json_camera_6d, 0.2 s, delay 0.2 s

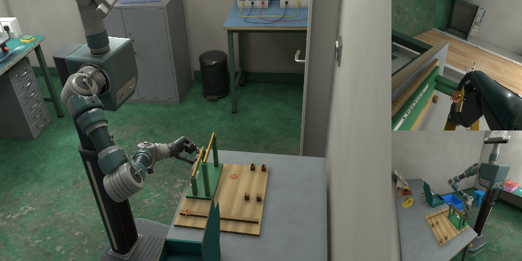R 14 103 1681, 94 33 -4, 24 -58 78, 19, tips 17 23 107, 18 69 108, 6 45 63, -10 43 56, -22 41 51. Base. Camera 1938, -10 -81 -58
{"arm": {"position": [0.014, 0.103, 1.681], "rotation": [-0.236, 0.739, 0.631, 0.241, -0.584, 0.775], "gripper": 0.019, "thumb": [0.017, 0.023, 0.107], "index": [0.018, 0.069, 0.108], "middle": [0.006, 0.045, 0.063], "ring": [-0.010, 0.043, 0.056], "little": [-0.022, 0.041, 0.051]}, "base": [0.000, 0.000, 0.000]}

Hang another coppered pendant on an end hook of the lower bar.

{"arm": {"position": [0.015, 0.104, 1.682], "rotation": [-0.236, 0.739, 0.631, 0.240, -0.584, 0.775], "gripper": 0.024, "thumb": [0.016, 0.019, 0.107], "index": [0.017, 0.074, 0.108], "middle": [0.006, 0.044, 0.065], "ring": [-0.010, 0.043, 0.057], "little": [-0.021, 0.041, 0.051]}, "base": [0.000, 0.000, 0.000]}
